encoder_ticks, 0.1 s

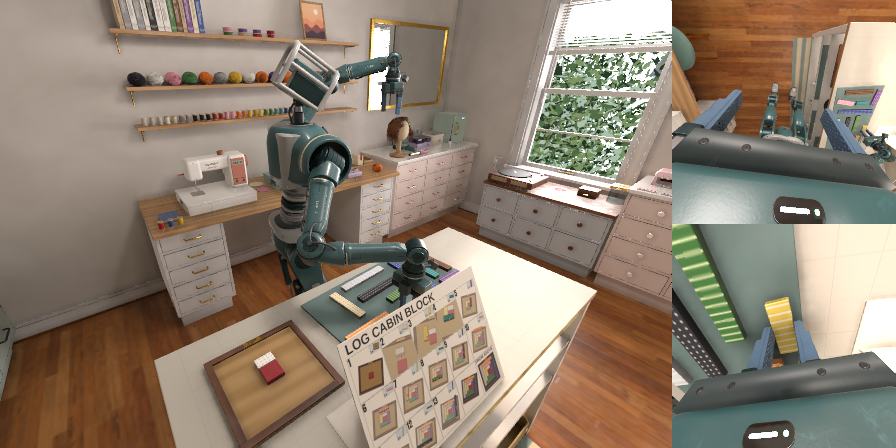R joints -39 38 47 103 -128 94 -45, 175 -575 881, -1 0 -100, 34 -94 0, 29. L joints 141 6 -132 48 -33 104 -151, 513 117 1385, 0 0 -100, 0 -100 0, 110. Torso joints 499. Base. Camera -339 -1169 1555, 36 82 -45, 91 -41 0
1608,2478,2588,3216,588,3119,1531,29,3648,2119,541,2596,1676,3229,333,110,499,0,0,2048

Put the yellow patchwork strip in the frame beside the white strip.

1604,2480,2595,3223,593,3127,1534,23,3648,2119,541,2596,1676,3229,332,110,499,0,0,2048
